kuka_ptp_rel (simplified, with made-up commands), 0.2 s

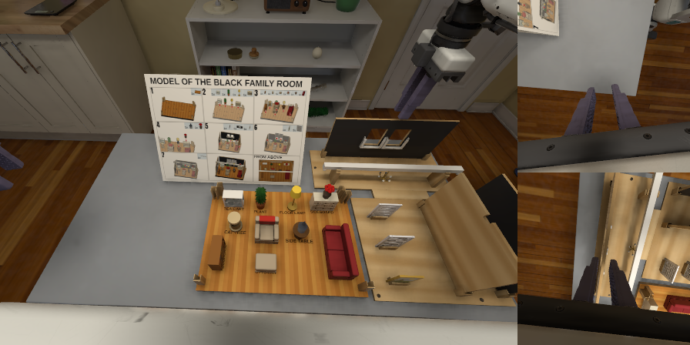R joints 96 32 -99 42 -82 90 -80, 619 -358 198, 0 1 -100, -100 0 0, 20. L joints 111 87 -88 118 102 -109 -43, 330 410 286, 0 0 -100, -97 -23 0, 30. Torso joints 384. Base. Head 2 54. Camera 143 2 563, 59 2 -81, 3 -100 0

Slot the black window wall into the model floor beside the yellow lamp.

R: PTP_REL {A1 -0.27, A2 -0.12, A3 -0.02, A4 -0.30, A5 -0.02, A6 -0.23, A7 -0.17}
L: PTP_REL {A1 -0.01, A2 -0.05, A3 -0.01, A4 -0.03, A5 -0.01, A6 0.01, A7 0.01}
